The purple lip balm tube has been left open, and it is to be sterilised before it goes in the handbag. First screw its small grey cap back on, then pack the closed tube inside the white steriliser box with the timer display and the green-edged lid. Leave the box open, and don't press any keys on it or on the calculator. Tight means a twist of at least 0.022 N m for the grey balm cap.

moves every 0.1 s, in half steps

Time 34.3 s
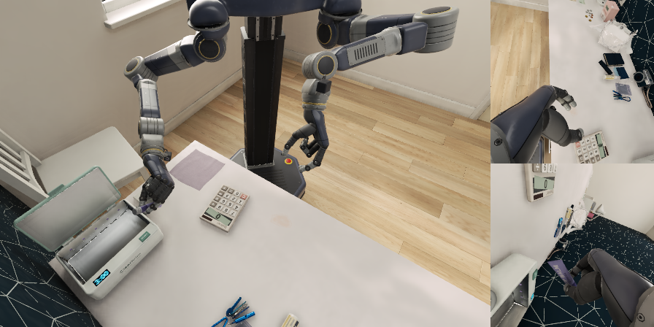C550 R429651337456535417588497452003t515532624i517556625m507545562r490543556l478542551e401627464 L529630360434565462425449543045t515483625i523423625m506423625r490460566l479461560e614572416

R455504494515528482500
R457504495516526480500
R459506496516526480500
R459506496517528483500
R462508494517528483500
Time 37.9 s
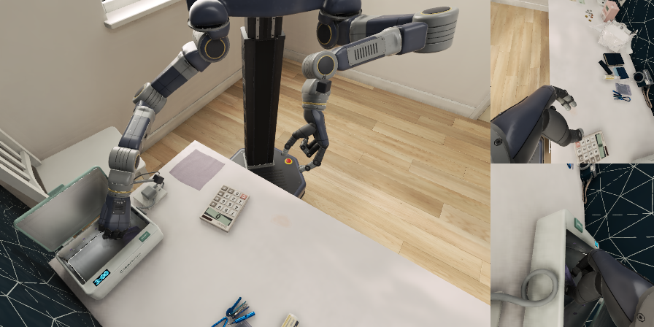C550 R398682334452587486528500404004t516531624i516556626m507545562r490543556l478542551e410640443 L529630360434565462425449543045t515483625i523423625m506423625r490460566l479461560e614572416

R501498503t500498500i500502500
Rt500497500i499503500
Rt500496500i499504500
Rt500489499i499516499m500499505r500500503l501498502
Rt500492500m500499504r500499504l501497503
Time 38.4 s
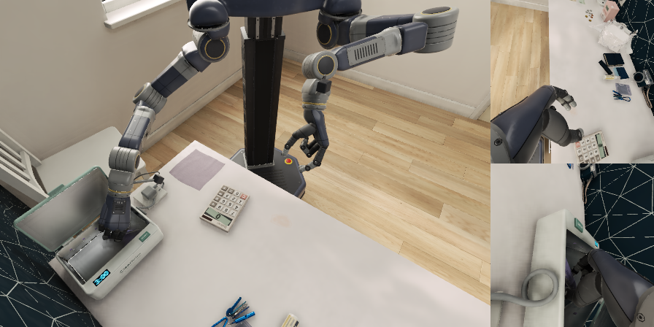C550 R398682334452587486528500404017t515523624i515566625m507544565r490542558l478540552e410640443 L529630360434565462425449543045t515483625i523423625m506423625r490460566l479461560e614572416

Rt500495500i500510500m500499507r500498507l500498505
Rm500500506r500499504
Rt500501500m500500506r500500504l500500502
Rm500500504r500500502l501500502
Rr500499503
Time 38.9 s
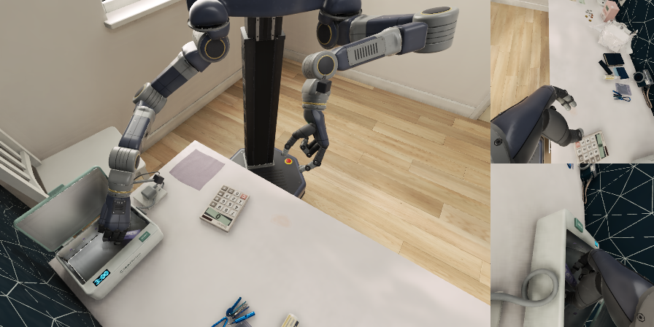C550 R398682334452587486528500404022t515521624i515573626m507543573r490541564l479539557e411640443 L529630360434565462425449543045t515483625i523423625m506423625r490460566l479461560e614572416

Rm500500502r500500502
Rr500500502l500500502
hold
R501494503
R501472503e491484497
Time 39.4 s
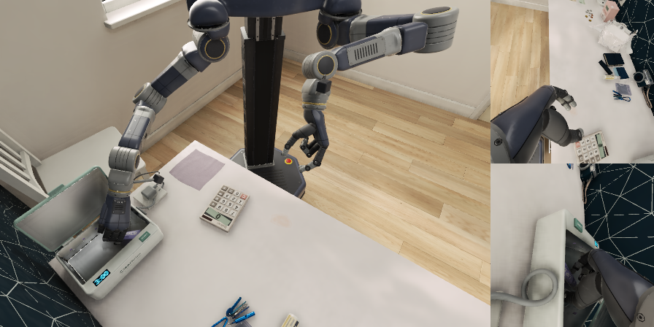C550 R398681334452587486528500404022t515521624i515573626m507543574r490541566l479539559e410640443 L529630360434565462425449543045t515483625i523423625m506423625r490460566l479461560e614572416

R502444501e483474494
R504422501e480468491
R505410504e478462490
R509402505e479456488
R516400508e481456487
